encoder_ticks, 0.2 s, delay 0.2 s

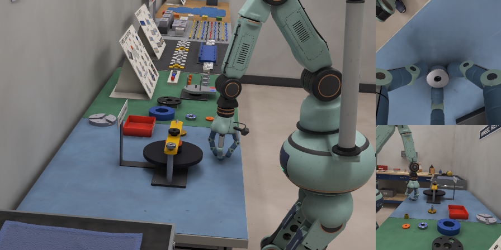R joints -15 23 137 -7 14 0, 310 88 879, 1 0 -100, 93 37 1, 30, tips 0 -24 146, 19 11 146, -21 10 146. Torso joints 301. Base. Camera 353 1841 1648, 4 -93 -36, -100 -7 6
1875,2314,3603,1968,2206,2047,30,0,-24,146,19,11,146,-21,10,146,301,0,0,2048

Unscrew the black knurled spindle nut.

1875,2300,3604,1974,2218,2041,43,0,-30,147,25,15,147,-26,14,146,301,0,0,2048
